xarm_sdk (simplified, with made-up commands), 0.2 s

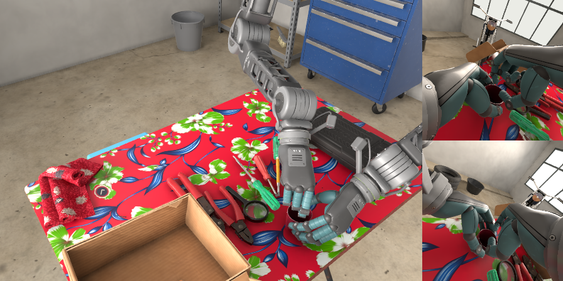R 562 -80 58, 18 8 -98, 96 23 19, 9, tips 17 30 107, 18 63 108, 6 44 64, -10 41 58. L 562 -79 34, 1 -81 -59, -100 -1 0, 44, tips 15 -15 124, 20 -72 125, 4 -75 125, -13 -71 122. Base. Camera 1099 -98 658, -74 -24 -63, -31 95 0
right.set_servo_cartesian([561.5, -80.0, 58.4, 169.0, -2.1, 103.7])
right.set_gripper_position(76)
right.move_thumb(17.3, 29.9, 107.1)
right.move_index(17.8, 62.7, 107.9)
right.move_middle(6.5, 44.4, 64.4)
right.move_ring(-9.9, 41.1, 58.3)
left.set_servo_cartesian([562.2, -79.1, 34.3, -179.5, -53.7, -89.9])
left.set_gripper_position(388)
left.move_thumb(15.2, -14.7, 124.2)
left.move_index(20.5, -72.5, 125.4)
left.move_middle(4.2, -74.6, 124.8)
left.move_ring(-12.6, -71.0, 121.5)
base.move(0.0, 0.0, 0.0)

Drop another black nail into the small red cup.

right.set_servo_cartesian([565.6, -78.6, 67.8, 178.8, -1.8, 103.5])
right.set_gripper_position(146)
right.move_thumb(17.3, 24.9, 106.7)
right.move_index(17.2, 69.2, 107.7)
right.move_middle(6.5, 42.8, 72.1)
right.move_ring(-9.9, 40.7, 64.7)
left.set_servo_cartesian([563.1, -79.1, 34.5, -179.6, -53.7, -89.9])
left.set_gripper_position(259)
left.move_thumb(15.2, -27.0, 122.8)
left.move_index(21.1, -65.2, 123.7)
left.move_middle(4.3, -72.3, 124.3)
left.move_ring(-12.4, -68.4, 121.0)
